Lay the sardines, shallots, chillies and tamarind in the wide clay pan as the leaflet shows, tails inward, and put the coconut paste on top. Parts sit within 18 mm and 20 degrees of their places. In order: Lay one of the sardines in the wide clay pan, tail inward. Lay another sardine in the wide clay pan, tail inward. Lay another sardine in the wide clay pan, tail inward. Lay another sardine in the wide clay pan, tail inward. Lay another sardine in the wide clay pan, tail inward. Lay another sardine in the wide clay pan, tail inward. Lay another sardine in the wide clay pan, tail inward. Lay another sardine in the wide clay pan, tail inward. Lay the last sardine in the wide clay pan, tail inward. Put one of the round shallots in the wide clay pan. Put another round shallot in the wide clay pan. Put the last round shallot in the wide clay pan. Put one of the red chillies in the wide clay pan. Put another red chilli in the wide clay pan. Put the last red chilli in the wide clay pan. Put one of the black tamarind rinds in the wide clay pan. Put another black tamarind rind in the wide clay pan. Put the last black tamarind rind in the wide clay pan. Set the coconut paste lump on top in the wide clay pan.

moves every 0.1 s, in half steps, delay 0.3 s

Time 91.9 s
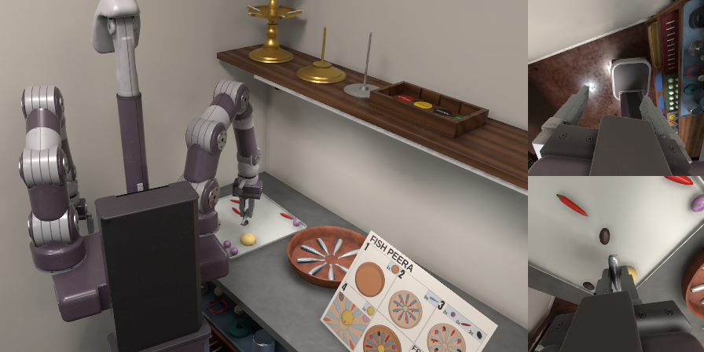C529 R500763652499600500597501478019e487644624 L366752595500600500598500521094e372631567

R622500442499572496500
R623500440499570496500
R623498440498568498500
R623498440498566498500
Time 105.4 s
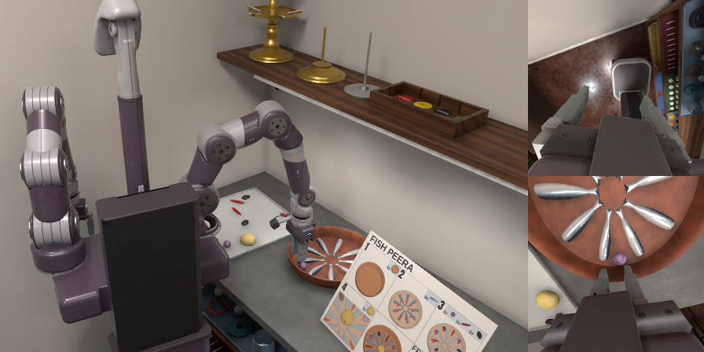C529 R538767604500600500549500413034e511646595 L366752594500600500598500521094e372631566

R384500557500476502500
R382500556502478502500
R384504555502478502500
R391510552502480502500
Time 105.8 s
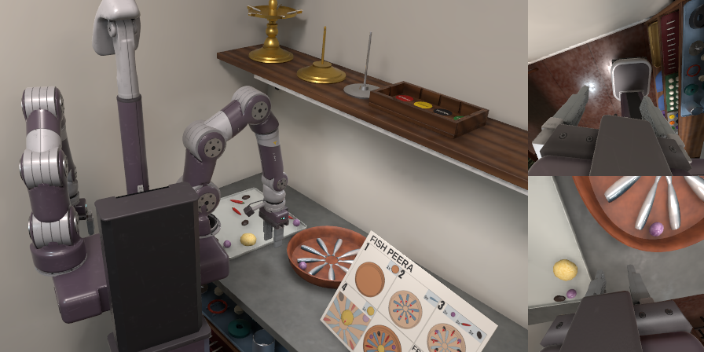C529 R517764615501600499561499421041e497640603 L366752594500600500598500521094e372631566

R406520544502486502500
R426526535502490502500
R452528521
R474526510
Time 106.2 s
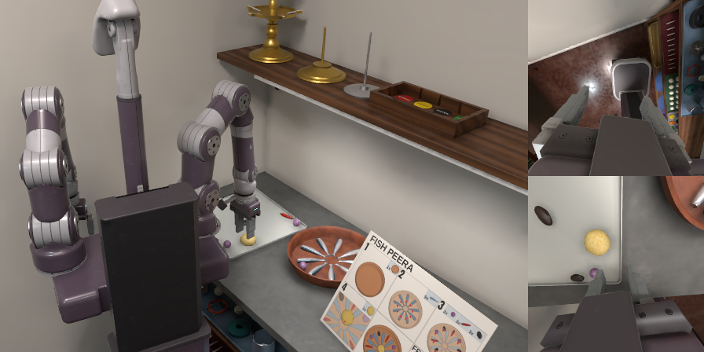C529 R494765627501600499572499431041e484640612 L366752594500600500598500521094e372631566

R490516502
R496506499
R498500498500498500500
hold
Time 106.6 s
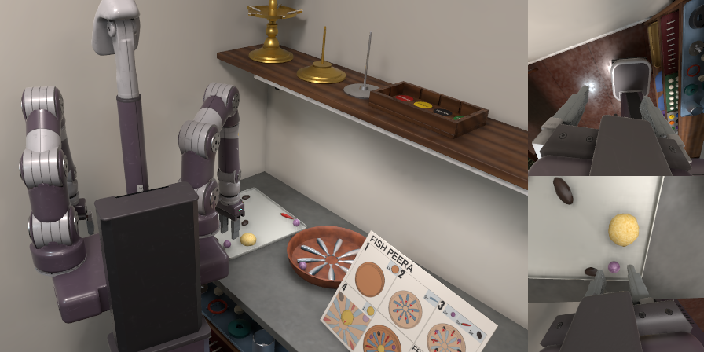C529 R483770632501600500575499434041e478644619 L366752595500600500598500521094e372631566

hold
hold
hold
hold
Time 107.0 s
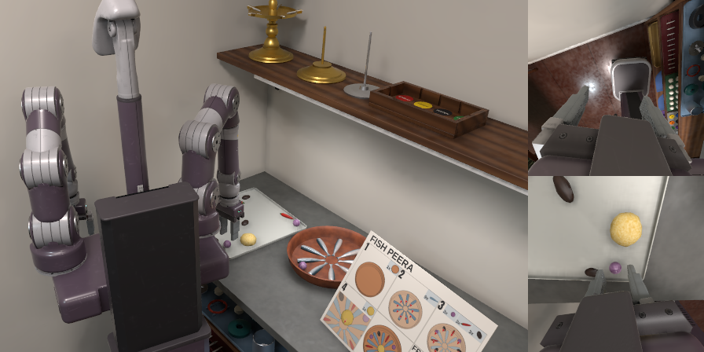C529 R482771632500600500576499435041e478645620 L366752594500600500598500521094e372631566

R500500498
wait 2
R498498498
hold
R498500498
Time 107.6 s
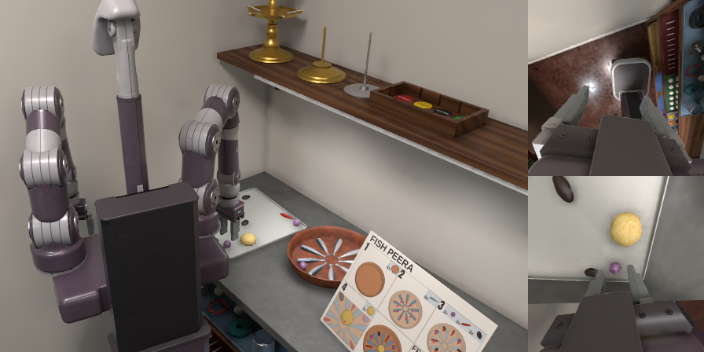C529 R483771632500600500576500435041e478645620 L366752595500600500598500521094e372631566

R498508498
R498518500
R498526500
R498528500502500500500
R498524500e503524507 Le500500502
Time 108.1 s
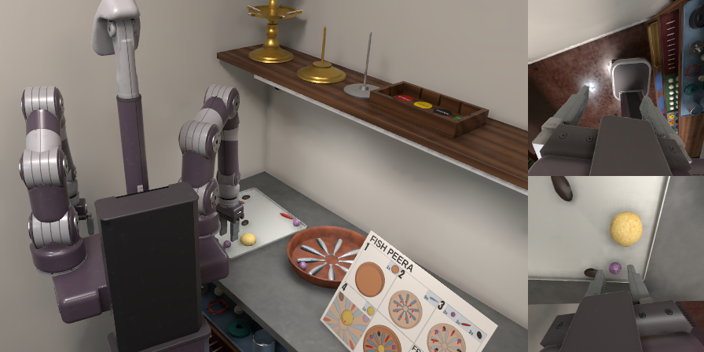C529 R482773632500600500576499435041e478646621 L366752594500600500598500521094e372631566

R498518498e502520502
R498512498e498514498 Le500502500
R498506498e502508500
Re500504498
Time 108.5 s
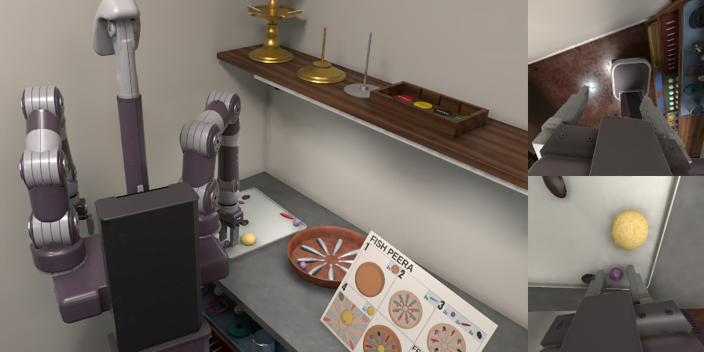C529 R482778633500600500576500435041e479651623 L366752594500600500598500521094e372631566

R500500500
hold
R500498498500500500483
hold
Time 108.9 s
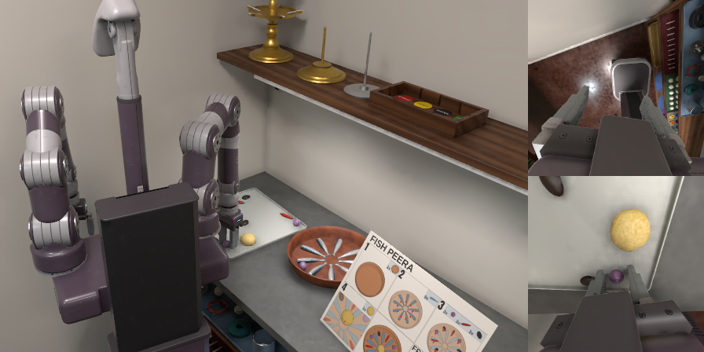C529 R482780633500600500576500435041e479653623 L366752595500600500598500521094e372631566

hold
hold
hold
hold
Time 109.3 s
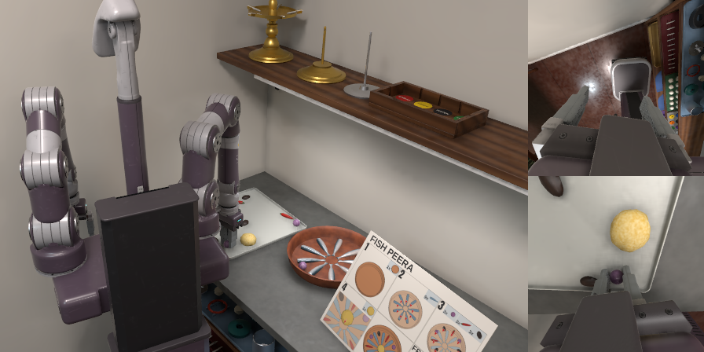C529 R482780633500600500576500435026e479653623 L366752595500600500598500521094e372631566

R500478498e505480509 Le500500498
R506456499e502460490
R532436503500494502500e512446465 Le500500498
R562428506500488502500e524446447 Le501502496
R593442511500482502500
R618466512500476500500
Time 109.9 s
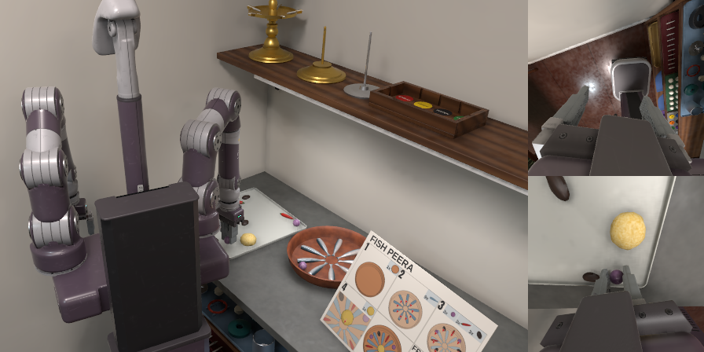C529 R483774633500600500576500435026e479649623 L366752595500600500598500521094e372631566

R631486515500470500500
R635496515500468498500
R635500515498466498500
R635500515498464498500
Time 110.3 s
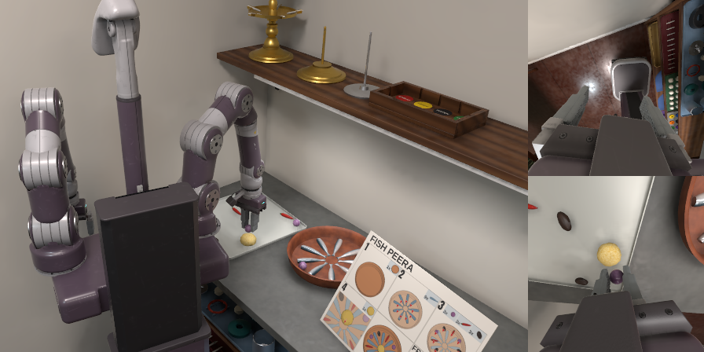C529 R503764635499600501585502447026e487642614 L366752594500600500598500521094e372631566

R636498513501464496500
R634500513501466496500
R632500513500470498500
R627504514500472498500
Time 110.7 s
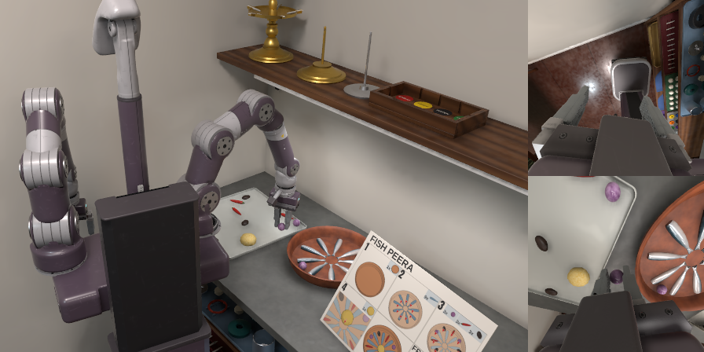C529 R531764639498600500595502469026e502647614 L366752595500600500598500521094e372631566

R614508512500478498500
R594512509501484496500
R564516506
R536518502501496496500
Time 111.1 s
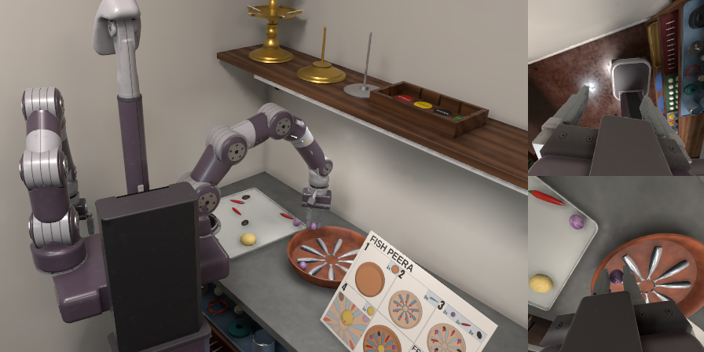C529 R558765642498600500599502490026e516657614 L366752594500600500598500521094e372631566

R514510500500498498500
hold
R500498500
hold
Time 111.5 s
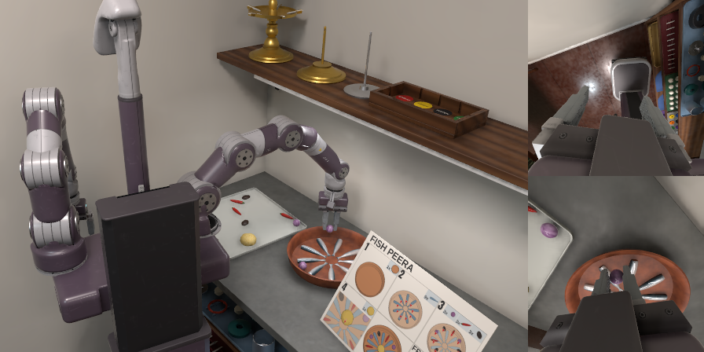C529 R569768643499600499600501495026e523667615 L366752594500600500598500521094e372631566

hold
R500510500502500498500
R498522500
R498532500
R500532500
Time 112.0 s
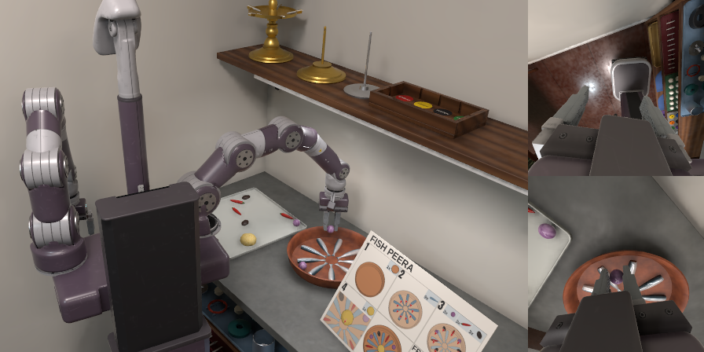C529 R570768643500600500600500495026e523668615 L366752594500600500598500521094e372631566

R498530498
R498522498
R498514500
R498508500500500500504
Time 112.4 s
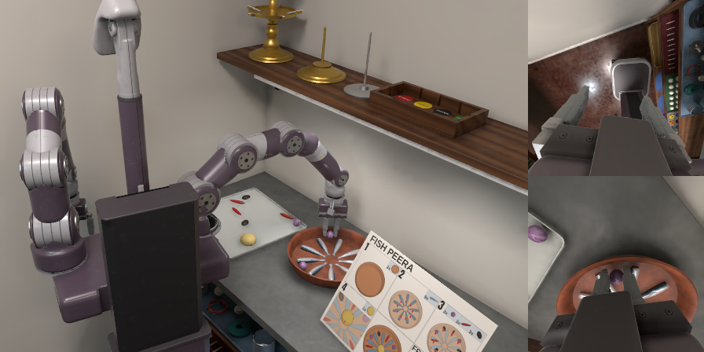C529 R570775643500600500600500496026e525672615 L366752594500600500598500521094e372631566

hold
hold
hold
hold
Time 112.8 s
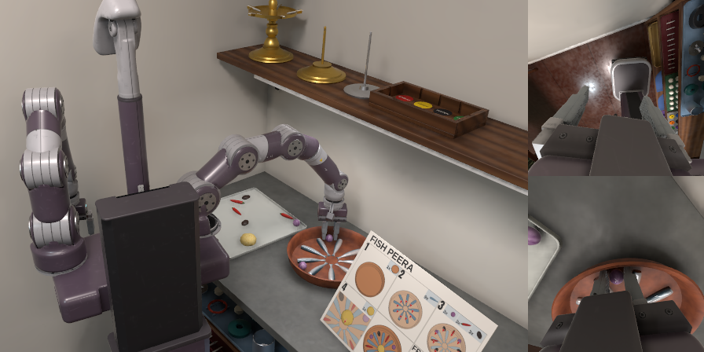C529 R570778643500600500600500496030e525675616 L366752594500600500598500521094e372631566

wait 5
R498480500
R494460501500502498500
R482438511500512498500
R464428525500526500510
R438440547500544500500
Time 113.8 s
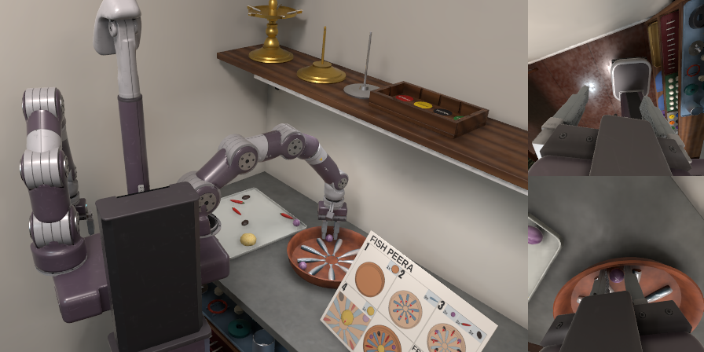C529 R570776643500600500600500495030e525674616 L366752595500600500598500521094e372631566

R417464562500556502500
R408488569500562502500
R413504567500560502500
R427518555500546502500
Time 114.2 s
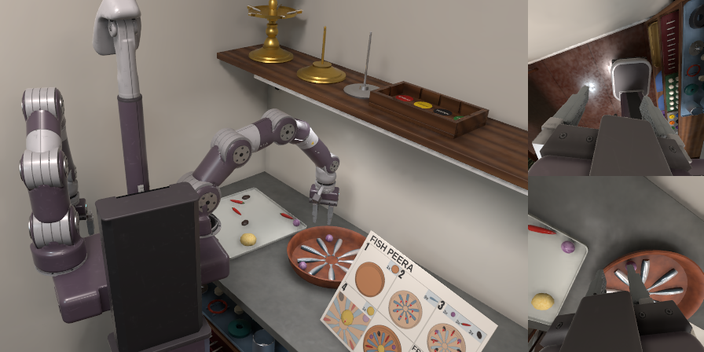C529 R560764650501600500596499473040e518663617 L366752594500600500598500521094e372631566

R443526542500532502500
R464528525502518500500
R482526509502508500500
R494514501
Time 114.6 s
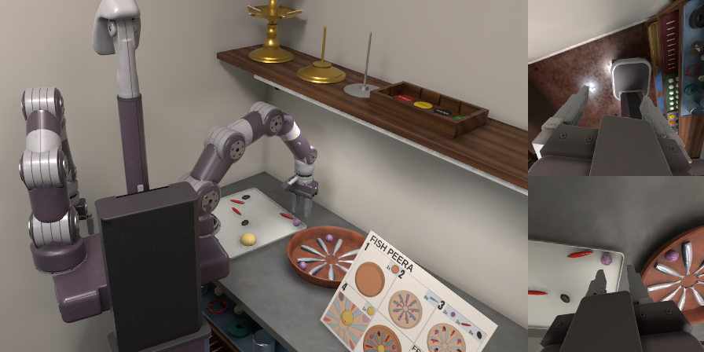C529 R544766663501600500580499440040e509661625 L366752595500600500598500521094e372631566

hold
hold
hold
hold
